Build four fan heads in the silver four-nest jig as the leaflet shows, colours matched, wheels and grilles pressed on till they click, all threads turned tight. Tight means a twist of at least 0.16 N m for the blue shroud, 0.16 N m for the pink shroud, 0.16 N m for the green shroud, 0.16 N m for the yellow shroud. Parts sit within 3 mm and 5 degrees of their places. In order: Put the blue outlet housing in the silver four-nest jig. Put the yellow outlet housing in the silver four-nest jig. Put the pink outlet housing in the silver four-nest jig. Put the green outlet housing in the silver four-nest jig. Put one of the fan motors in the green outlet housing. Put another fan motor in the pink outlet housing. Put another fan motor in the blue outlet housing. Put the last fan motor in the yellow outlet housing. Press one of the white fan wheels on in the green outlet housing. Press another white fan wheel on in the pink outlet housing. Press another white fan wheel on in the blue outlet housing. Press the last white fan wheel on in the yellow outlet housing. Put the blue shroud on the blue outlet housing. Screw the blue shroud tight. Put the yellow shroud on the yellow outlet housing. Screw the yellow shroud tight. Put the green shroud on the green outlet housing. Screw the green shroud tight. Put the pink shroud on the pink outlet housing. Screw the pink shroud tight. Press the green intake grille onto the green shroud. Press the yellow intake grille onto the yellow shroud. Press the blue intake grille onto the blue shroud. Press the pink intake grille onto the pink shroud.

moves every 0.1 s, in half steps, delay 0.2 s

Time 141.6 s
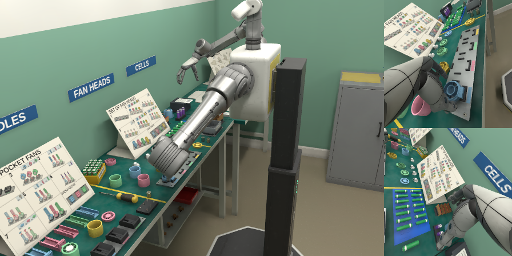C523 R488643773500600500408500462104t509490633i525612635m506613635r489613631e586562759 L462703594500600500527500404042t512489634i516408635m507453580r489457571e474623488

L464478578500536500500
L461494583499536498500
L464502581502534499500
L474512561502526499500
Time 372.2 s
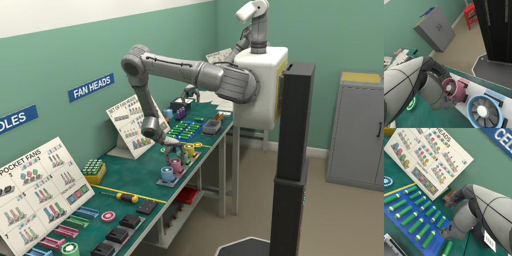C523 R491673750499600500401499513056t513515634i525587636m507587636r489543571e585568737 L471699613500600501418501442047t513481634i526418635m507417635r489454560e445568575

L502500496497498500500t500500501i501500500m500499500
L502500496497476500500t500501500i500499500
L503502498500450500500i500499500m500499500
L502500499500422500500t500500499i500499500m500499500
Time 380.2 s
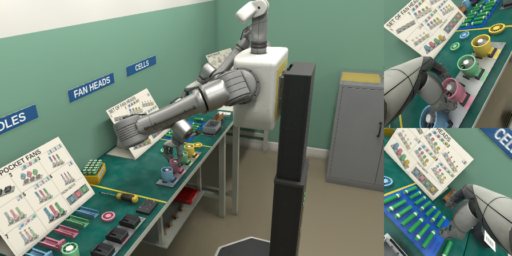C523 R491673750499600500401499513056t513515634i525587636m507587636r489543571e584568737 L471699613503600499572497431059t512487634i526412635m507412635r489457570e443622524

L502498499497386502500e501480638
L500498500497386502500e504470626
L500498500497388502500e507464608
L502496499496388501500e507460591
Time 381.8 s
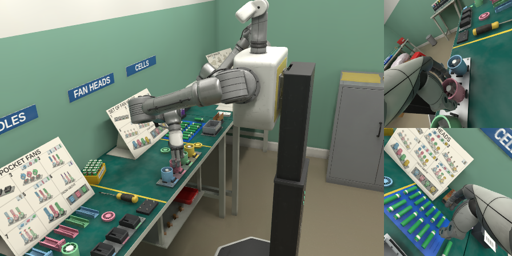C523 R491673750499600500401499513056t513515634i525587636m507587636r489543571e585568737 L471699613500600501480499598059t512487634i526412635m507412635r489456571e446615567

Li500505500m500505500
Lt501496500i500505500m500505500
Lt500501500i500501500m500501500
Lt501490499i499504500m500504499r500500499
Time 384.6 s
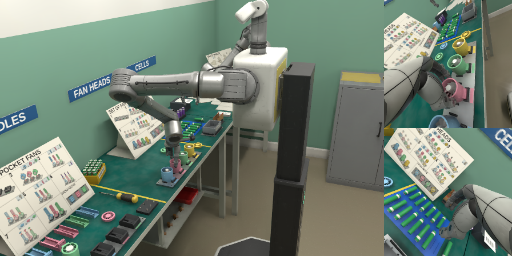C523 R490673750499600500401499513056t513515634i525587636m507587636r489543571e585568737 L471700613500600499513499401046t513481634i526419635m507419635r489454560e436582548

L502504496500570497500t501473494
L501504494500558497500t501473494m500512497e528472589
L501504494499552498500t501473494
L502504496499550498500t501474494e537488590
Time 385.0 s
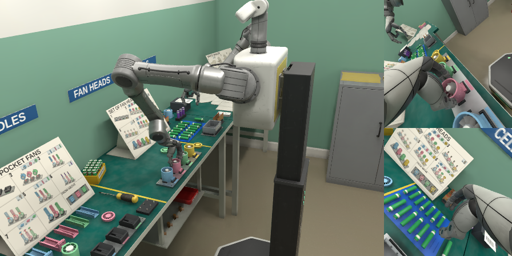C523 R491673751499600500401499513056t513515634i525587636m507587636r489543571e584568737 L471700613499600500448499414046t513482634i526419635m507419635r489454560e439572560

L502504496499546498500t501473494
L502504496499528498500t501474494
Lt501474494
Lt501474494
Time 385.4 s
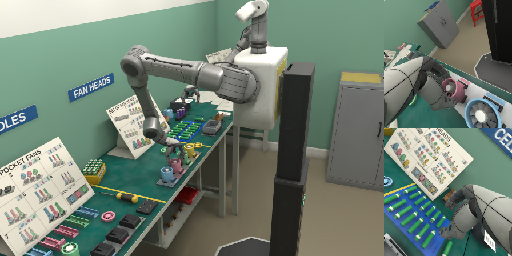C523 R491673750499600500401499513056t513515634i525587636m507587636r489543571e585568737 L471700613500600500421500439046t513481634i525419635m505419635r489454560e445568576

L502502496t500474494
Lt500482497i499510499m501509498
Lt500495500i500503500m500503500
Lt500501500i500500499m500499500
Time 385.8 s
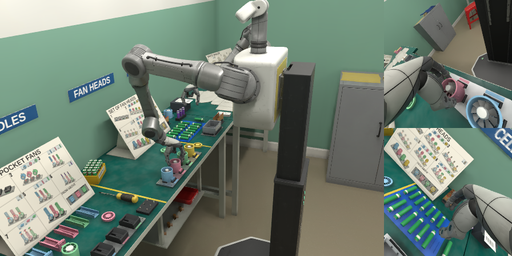C523 R491673750499600500401499513056t513515634i525587636m507587636r489543571e585568737 L471700613500600500419500441046t513481634i525418636m505419635r489454560e446568577

Li500499500
Lt500500499
Lt500501500i500499500m500499500
Lt500503500i500497500m500497500
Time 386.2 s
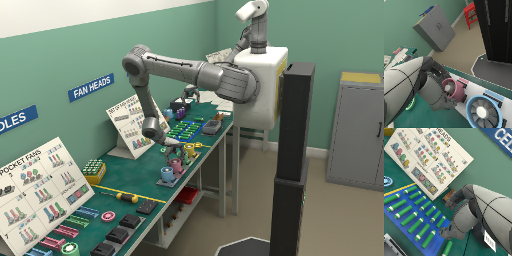C523 R491673750499600500401499513056t513515634i525587636m507587636r489543571e585568737 L471700613500600499419500442050t513483634i525417635m505417635r489454560e446568577

Lt499506500i500494500m501493500r500501504
Lm502494500r500501506
Lt500502500m502497500r500501506
Lr500501506
L502496499r500501505
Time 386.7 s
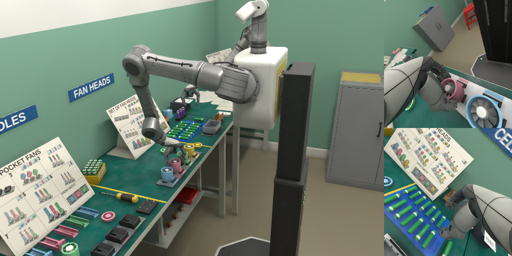C523 R491673750499600500401499513056t513515634i525587636m507587636r489543571e585568737 L471700613500600499418500442061t512488634i525411636m506411635r489455564e446568578

L502490499
L500474497
L498460504500494500500
L490456533500474500500
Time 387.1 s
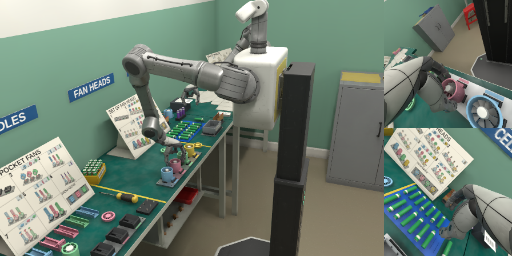C523 R491673750499600500401499513056t513515634i525587636m507587636r489543571e585568737 L471700613500600499418500442061t512488634i525411636m507410635r489456571e446567578

L476460564500454500500
L466474587500442500500
L463488599503436500500
L462496602503434500500
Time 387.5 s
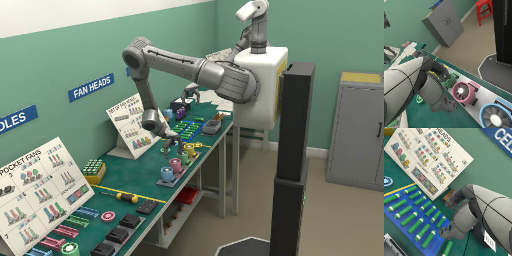C523 R491673750499600500401499513056t513515634i525587636m507587636r489543571e585568737 L467690623500600499435499424061t512488634i525411636m507410635r489456571e448560578

L461500603503434500500
L461504603501436502500
L464510601501436502500
L466520594502436503500
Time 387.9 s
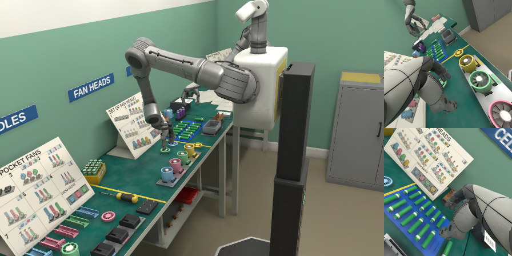C523 R491673750499600500401499513056t513515634i525587636m507587636r489543571e585568737 L459690646501600499479499402061t512488634i525411636m507410635r489456571e451564585

L471532580504442502500
L480540553504460502500
L490540526502476503500
L495524506502488503500
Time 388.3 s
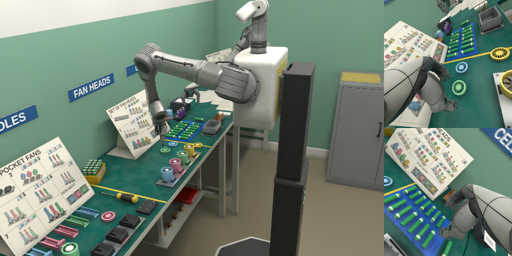C523 R491673751499600500401499513056t513515634i525587636m507587636r489543571e585568737 L453694664501600499519499402061t512488634i525411636m507410635r489456571e455571593

hold
hold
hold
L513522500
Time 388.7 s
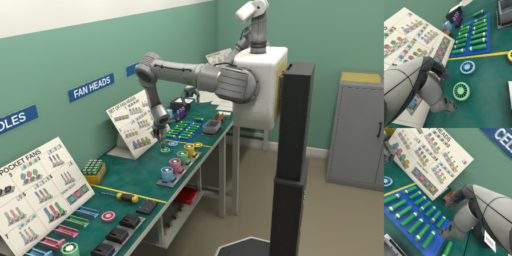C523 R491673750499600500401499513056t513515634i525587636m507587636r489543571e585568737 L451700668501600500530500405061t512488634i525411636m507410635r489456571e454579593

L521544501500500500500e501558502
L518550501e498568494
L510544500e500562493
L508526497e501538494
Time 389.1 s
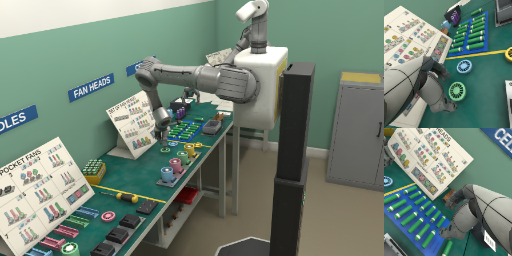C523 R491673750499600500401499513056t513515634i525587636m507587636r489543571e585568737 L453705668500600500530500404061t512488634i525411636m507410635r489456571e454585592

Le502512499
hold
hold
hold
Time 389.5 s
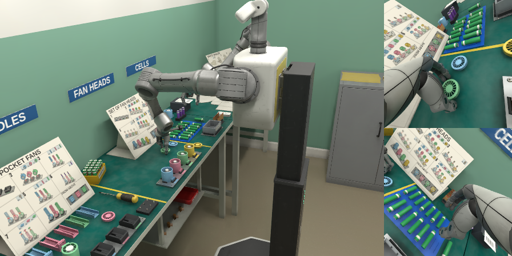C523 R491673750499600500401499513056t513515634i525587636m507587636r489543571e585568737 L454711669500600500530500405061t512488634i525411636m507410635r489456571e453593590

hold
hold
L502498493
hold
hold
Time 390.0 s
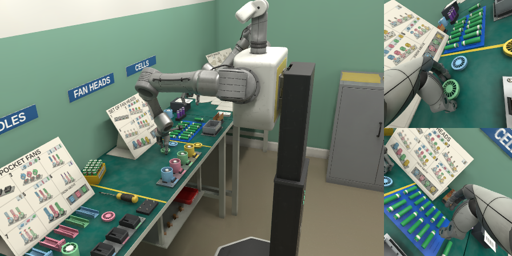C523 R491673750499600500401499513056t513515634i525587636m507587636r489543571e585568737 L454711669500600500530500405061t512488634i525411636m507410635r489456571e453593590

hold
Lt501496501i500503500m500504500
Lt501494501i500505500m500505500
Lt501495500m500505500
Lt501496500i500505500m500505500
Lt501496500i500505500m500505500
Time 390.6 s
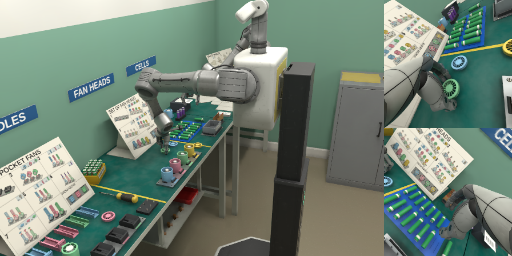C523 R491673750499600500401499513056t513515634i525587636m507587636r489543571e585568737 L454711668500600500530500405053t513484634i525414636m507414635r489456571e453593590

Lt500501500i500501500m500505500
Lt500492499i500503499m500503499
Lt502475495i499511498m500510497r500500498
Lt504460488i498519496m499517494r500500497
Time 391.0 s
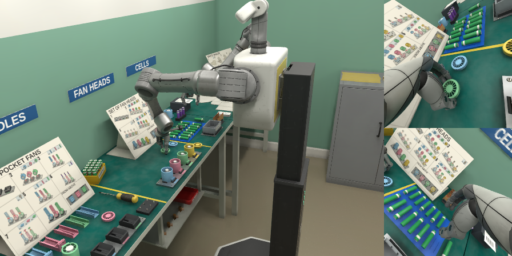C523 R491673750499600500401499513056t513515634i525587636m507587636r489543571e585568737 L454711668500600500530500405050t513484634i525417636m507418636r489456571e453593590

Lt504458486i498521495m499519493r500500497
L502488496t504458486i498523495m499522493r500500497e500494500
L504468495t504459486r500500497e490484487
L509446485500498500500t504458486r500500497e480468475
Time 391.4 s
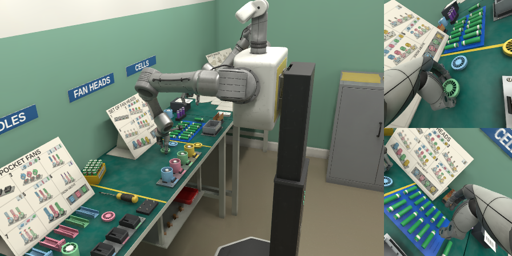C523 R491673750499600500401499513056t513515634i525587636m507587636r489543571e585568737 L454711668500600500530500405045t514480634i526418635m506419635r489456568e453593590

L520428470t504458485m500521493r500499497e474454462
L535432450500496500500t504458485r500499497e469454453
L550450431t504458485r500499497e468472442
L559466419499496498500t504458485
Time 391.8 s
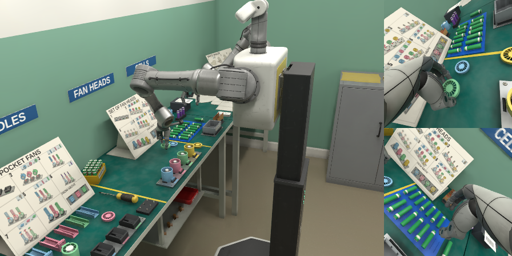C523 R491673750499600500401499513056t513515634i525587636m507587636r489543571e585568737 L456698665500600500531500405045t514480634i527419635m506419635r489455564e446585580

L559478416499496498500t504458485r500499498
L561488415499496498500t504458485
L561490415497496500500t504458485i497523494r500499499
L554496423497496500500t504458485
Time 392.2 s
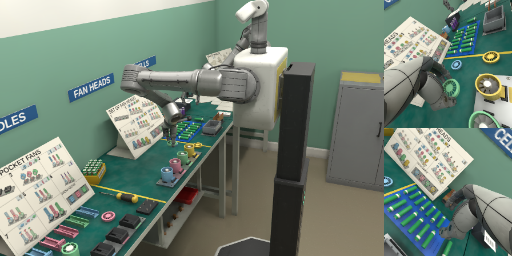C523 R491673750499600500401499513056t513515634i525587636m507587636r489543571e585568737 L469691648500600501534501406045t514480634i527419635m506419635r489454561e440586565

L542502440t504458485
L528504461t504458485
L512502483t504458485
Lt504458485
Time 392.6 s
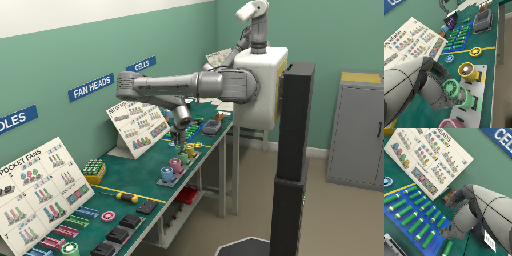C523 R491673750499600500401499513056t513515634i525587636m507587636r489543571e585568737 L479691633500600500536500407045t514480634i527419635m506419635r489453560e438589558

Lt504458485
Lt504458485
L503504498t504458485
L503512498t504458485
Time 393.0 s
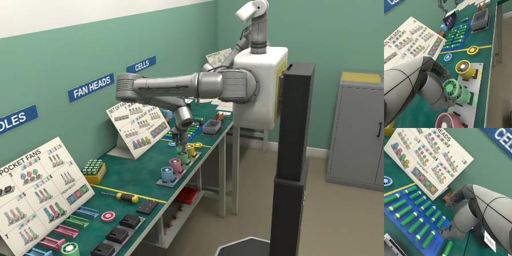C523 R491673750499600500401499513056t513515634i525587636m507587636r489543571e584568737 L479691633500600500536500407045t514480634i527419635m506419635r489453560e438589558

L503518498t504458485
L500516497t504458485
L500512497t504458485
L500512497t504458485
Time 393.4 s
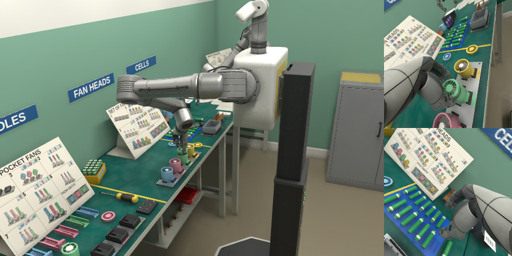C523 R491673750499600500401499513056t513515634i525587636m507587636r489543571e585568737 L480694633501600500536500407045t514480634i527419635m506419635r489453560e438592559

L502512499t504458485
L502510499t504458485
L502512496t504458485
L502518496t504458485m500520493
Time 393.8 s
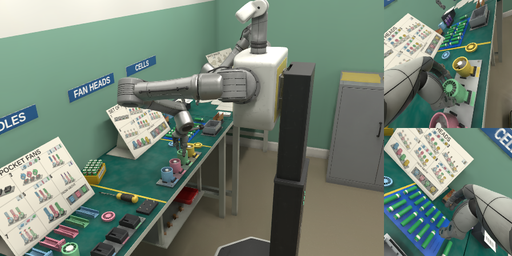C523 R491673750499600500401499513056t513515634i525587636m507587636r489543571e584568737 L479696633501600500536500407045t514480634i527419635m506419635r489453560e438594559

L500520497t504458485
L502524496t505457485i497521495m500520493
L502524496t505457485
Lt505457485
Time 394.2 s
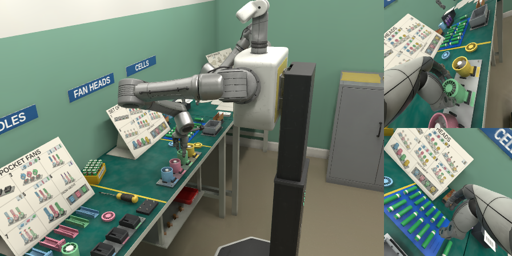C523 R491673750499600500401499513056t513515634i525587636m507587636r489543571e584568737 L479697633500600500536500407045t513481634i527420635m507420634r489453560e439595559

Lt505457485
Lt505457485
Lt505457485
L504518495t502477495i498510498m500510498
L504512495t500499500i500500501m500501500
L504506495t500501500i500499500m500499500
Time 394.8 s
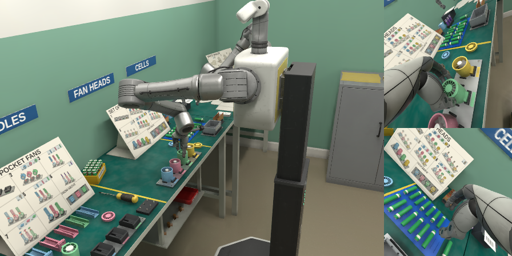C523 R491673750499600500401499513056t513515634i525587636m507587636r489543571e584568737 L479697633500600500536500407045t513481634i527420635m507421634r489453560e439595559

L504502495
L504498495i500500499
L502496496t500501500i500499500m500499500
L502496496t499504500i500496500m500496500r500500501
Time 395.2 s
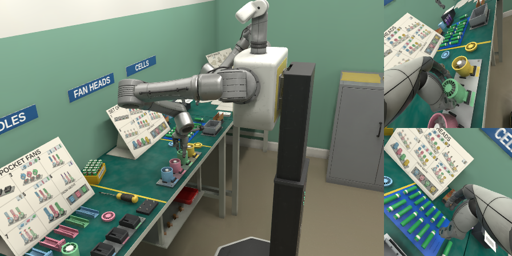C523 R491673751499600500401499513056t513515634i525587636m507587636r489543571e584568737 L479698633500600500536500407049t513484633i527418635m506418634r489453560e439595559

Lt499508500i499491500m500490501r500502505
L502488499t499505500i499492500m501489501r500503507
L502470499t500501500i499496500m500495501r500503507
L507458515i500501500m500501500r500501506
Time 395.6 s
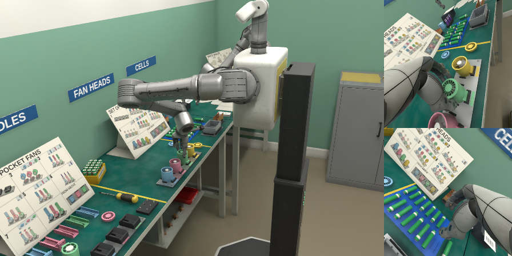C523 R491673750499600500401499513056t513515634i525587636m507587636r489543571e585568737 L480697633500600500536500407058t512488634i527413635m506413634r489454562e438595559

L517458545500502500500m500503500
L528468572500504500500t500499500
L533482586r500500501
L533492588500504500500e532494581
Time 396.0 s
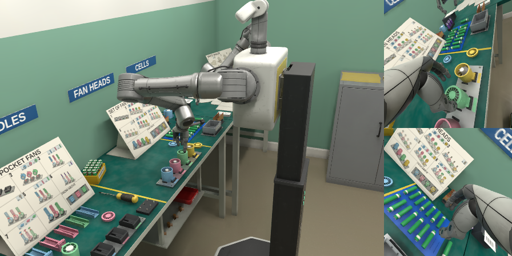C523 R491673750499600500401499513056t513515634i525587636m507587636r489543571e585568737 L481690637500600500536500407063t512489634i526410635m507409635r489457570e439589563

L531496590e538502579
L532502587503504500500e543512575
L532508587503504500500
L531518582
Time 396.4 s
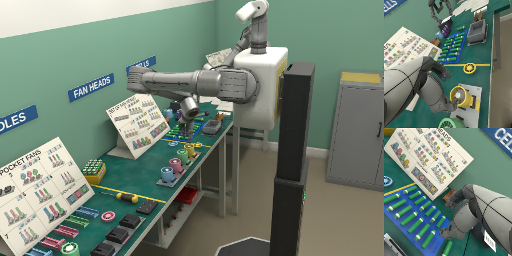C523 R491673751499600500401499513056t513515634i525587636m507587636r489543571e585568737 L488688657501600499533499406062t512488634i526410635m507410635r489457571e446588580

L529532576503504500500
L521544557
L512548529
L505536506
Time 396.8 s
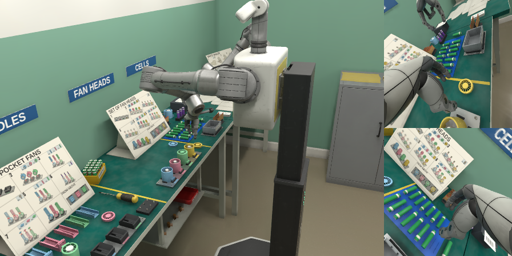C523 R491673750499600500401499513056t513515634i525587636m507587636r489543571e584568737 L495692676501600499530499405062t512488634i526410635m507410635r489457571e457592595

L500516497
hold
hold
L503498498
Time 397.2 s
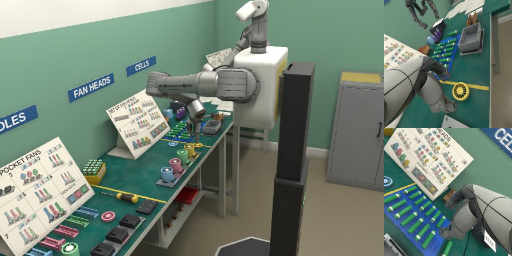C523 R491673750499600500401499513056t513515634i525587636m507587636r489543571e584568737 L496700681500600500530500405062t512488634i526410635m507410635r489457571e461599598

hold
hold
L500498497
hold
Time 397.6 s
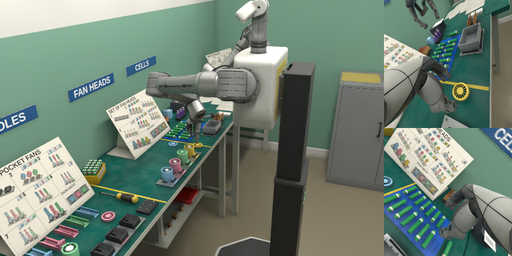C523 R491673750499600500401499513056t513515634i525587636m507587636r489543571e584568737 L496700681500600500530500405062t512488634i526410635m507410635r489457571e461599598

L502498499
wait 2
L510522500
L518544501e516554501
L516548501e514570492
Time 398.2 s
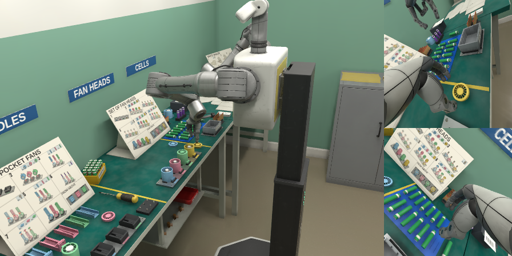C523 R491673750499600500401499513056t513515634i525587636m507587636r489543571e584568737 L497702681500600500530500405062t512488634i526410635m507410635r489457571e462601599

L509542498e511562489
L503526498e508540491
Le505518496
L500498497
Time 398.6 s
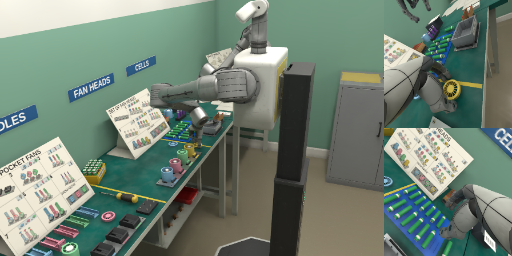C523 R491673750499600500401499513056t513515634i525587636m507587636r489543571e585568737 L499710681501600500530500405062t512488634i526410635m507410635r489457571e463611597

hold
Lt500498500i500503500m500501500
Lt501495500i500506500m500505500
Lt501495500
Lt501495500i500505500m500505500
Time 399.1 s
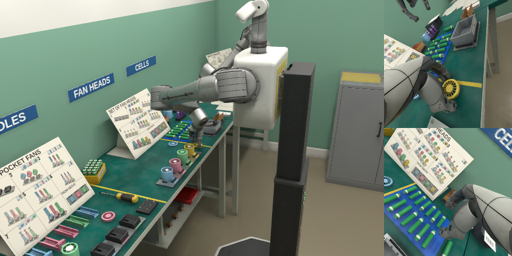C523 R491673750499600500401499513056t513515634i525587636m507587636r489543571e584568737 L499711682500600500530500405060t512487634i526412635m507411635r489457571e464613596

Lt501496500i500505500m500504500
Lm500504500
Lt500501500i499499500m500504500
Lt500493500i499503500m500503500
Lt502476496i499511499m500509498r500499497
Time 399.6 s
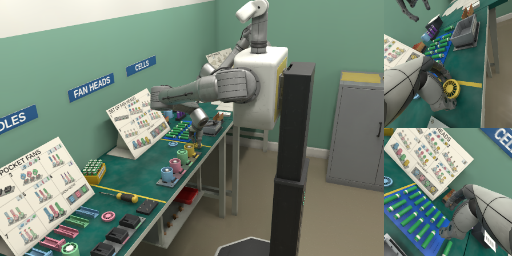C523 R491673750499600500401499513056t513515634i525587636m507587636r489543571e584568737 L499711682500600500530500405050t513484634i526418635m507418635r489457571e463613596

Lt504461489i498519496m499516494r500500497
L500496497t504458486i498521495m499519493r500500497
L500478497500502500500t504458486i497523494m499521493r500500497
L501454494t504459486r500500497
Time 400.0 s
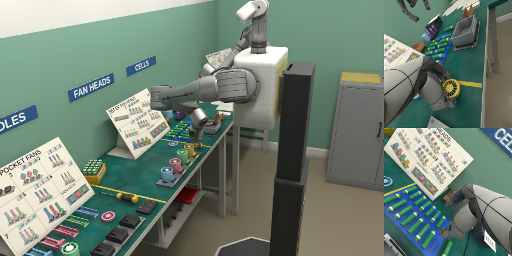C523 R491673750499600500401499513056t513515634i525587636m507587636r489543571e584568737 L499711681500600500530500405045t514480634i526418635m506419635r489457568e463613596

L497432482500502500500t504459486i497524494r500500497
L489420466500502500500t504459486r500499497
L479432440500504500500t504459486r500499497
L469452418t504458486m501520494r500499497
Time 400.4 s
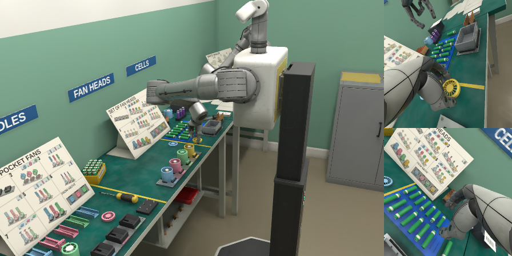C523 R491673751499600500401499513056t513515634i525587636m507587636r489543571e584568737 L498700679500600501529500404045t514480634i526418635m505419635r489456565e460606595

L466472407497504500500t504458486
L466486407497504500500t504458486r500499498
L473496422499504498500t504458485
L482504443t504458485r500498499
